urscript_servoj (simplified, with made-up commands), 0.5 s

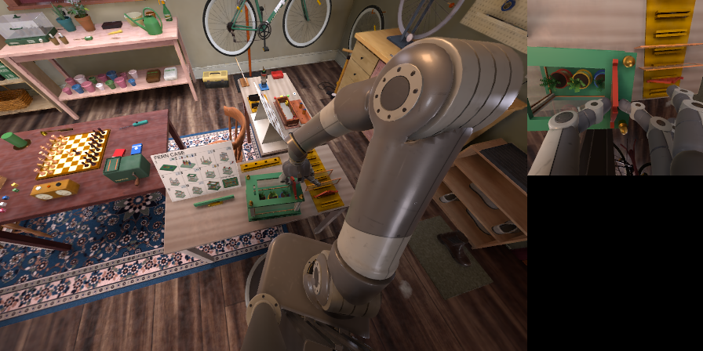R joints -8 23 19 129 -34 36 104, 440 151 221, 4 -8 -100, 40 -91 9, 10, tips 0 -19 175, 30 94 176, 0 15 178, -30 107 171. Torso joints 892. Base. Head 16 58. Camera 6 176 946, 50 15 -85, 28 -96 0
servoj([-0.1427, 0.4038, 0.3249, 2.2520, -0.5879, 0.6267, 1.8146])
rq_move(238)
set_thumb([0.000, -0.019, 0.175])
set_index([0.030, 0.094, 0.176])
set_middle([0.000, 0.015, 0.178])
set_ring([-0.030, 0.107, 0.171])
set_torso([0.892])
set_base([0.000, 0.000, 0.0000])
set_head([0.2817, 1.0208])

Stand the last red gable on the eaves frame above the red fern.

servoj([-0.0290, 0.2069, 0.3992, 2.2451, -0.4568, 0.7923, 1.5484])
rq_move(223)
set_thumb([0.000, -0.023, 0.176])
set_index([0.030, 0.121, 0.160])
set_middle([0.000, 0.021, 0.178])
set_ring([-0.030, 0.119, 0.162])
set_base([0.000, 0.000, 0.0003])
set_head([0.2797, 1.0208])
